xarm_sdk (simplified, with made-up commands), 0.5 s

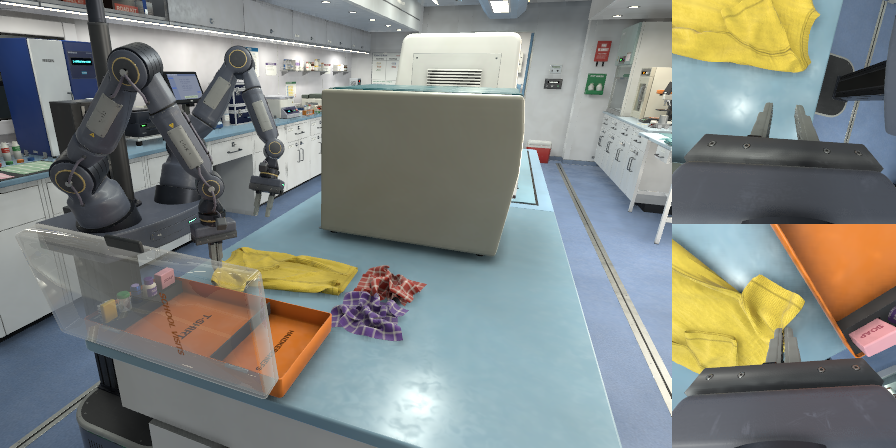R 385 -94 74, 0 0 -100, -54 -84 0, 2. L 329 235 114, 0 -42 -91, -99 -15 7, 31. Base. Camera 1077 -946 579, -35 87 -34, 93 38 2
right.set_servo_cartesian([385.0, -93.9, 74.3, -179.9, -0.2, -32.8])
right.set_gripper_position(16)
left.set_servo_cartesian([328.9, 235.4, 113.8, 175.3, -24.3, -79.2])
left.set_gripper_position(242)
base.move(0.0, 0.0, 0.0)

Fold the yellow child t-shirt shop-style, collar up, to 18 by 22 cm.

right.set_servo_cartesian([383.4, -58.4, 101.7, -179.7, 0.2, -14.0])
right.set_gripper_position(25)
left.set_servo_cartesian([328.8, 235.4, 113.8, 175.3, -24.3, -79.2])
base.move(0.1, 0.0, 0.0)
